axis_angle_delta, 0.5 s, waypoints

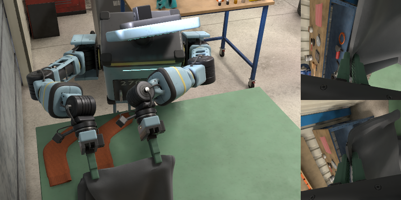R 787 -181 277, 77 17 -62, -60 -13 -79, 7. L 744 3 281, 77 18 -61, -60 -13 -79, 7. Base. Camera 1551 -85 1091, -81 7 -59, 9 100 0

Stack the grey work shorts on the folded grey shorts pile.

right position: -13.9 -3.2 -12.6; rotation: -0.35 0.94 -0.01 5.0; gripper: 0.5
left position: -14.0 -3.1 -12.9; rotation: -0.19 0.98 -0.03 5.0; gripper: 0.5
base: 0.0 0.0 0.0
